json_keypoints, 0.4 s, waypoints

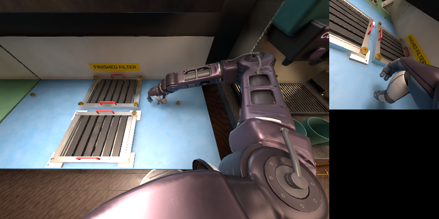R 496 -104 85, 1 0 -100, 73 69 0, 31, tips 12 17 105, 20 61 105, 5 61 105, -8 34 55, -17 33 50. Base. Head -20 56. Camera 118 -27 574, 53 -19 -83, -34 -94 0
{"arm": {"points": [495.3, -103.9, 204.6, 477.7, -121.7, 84.5, 514.9, -86.5, 84.8], "thumb": [12.4, 17.4, 104.6], "index": [20.0, 61.0, 105.1], "middle": [5.4, 61.4, 105.2], "ring": [-8.0, 33.8, 55.2], "little": [-17.5, 32.5, 49.9]}, "base": [0.0, 0.0, 0.000], "head": [-0.349, 0.976]}

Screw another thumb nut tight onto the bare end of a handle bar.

{"arm": {"points": [495.4, -243.3, 194.4, 482.7, -265.3, 74.4, 509.8, -221.9, 74.5], "thumb": [12.5, 17.4, 104.6], "index": [20.6, 61.1, 105.1], "ring": [-8.1, 33.9, 55.3], "little": [-17.5, 32.9, 50.0]}, "base": [-0.1, 0.2, 0.000], "head": [-0.347, 0.975]}
